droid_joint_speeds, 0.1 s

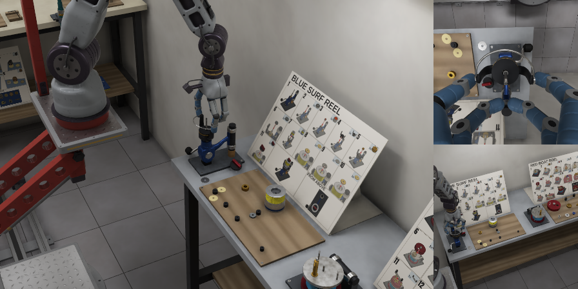R joints 35 20 131 0 30 -125, 571 -229 157, -1 0 -100, 0 100 0, 76, tips 19 -47 147, 18 45 147, -18 10 140, -18 -10 141. Torso joints 481. Base. Camera -119 -1538 1105, 39 72 -58, 88 -47 1

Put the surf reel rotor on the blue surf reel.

[0.00, 0.04, 0.01, 0.00, -0.05, 0.00, 0.52, 0.000, 0.000, 0.000, 0.000, 0.000, 0.000, 0.000, 0.000, 0.000, 0.000, 0.000, 0.000, 0.000, 0.000, 0.000, 0.00]
